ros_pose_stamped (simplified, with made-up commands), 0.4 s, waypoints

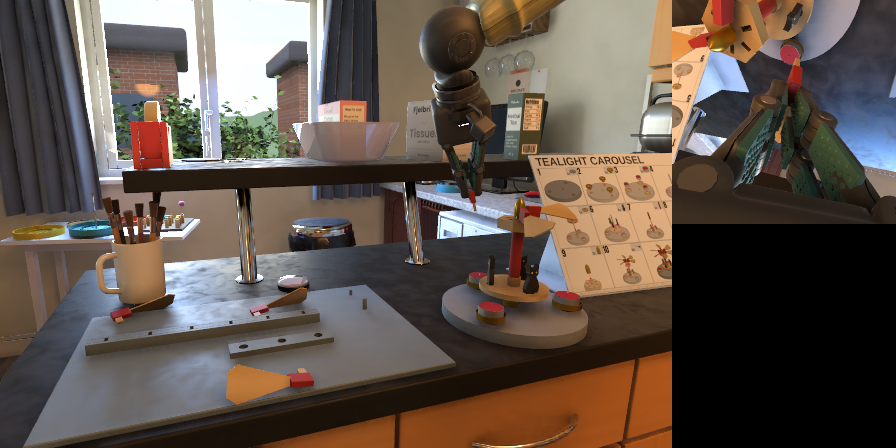R 651 -449 233, 9 -47 -88, 80 56 -22, 7. Base. Camera 293 206 311, 70 -68 -21, -69 -72 0
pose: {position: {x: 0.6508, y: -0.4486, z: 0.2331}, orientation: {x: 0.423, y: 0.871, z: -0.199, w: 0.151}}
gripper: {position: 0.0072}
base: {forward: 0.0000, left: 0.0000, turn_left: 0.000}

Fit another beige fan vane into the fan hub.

pose: {position: {x: 0.6043, y: -0.5123, z: 0.2419}, orientation: {x: 0.432, y: 0.868, z: -0.185, w: 0.164}}
gripper: {position: 0.0003}
base: {forward: 0.0001, left: 0.0000, turn_left: 0.001}
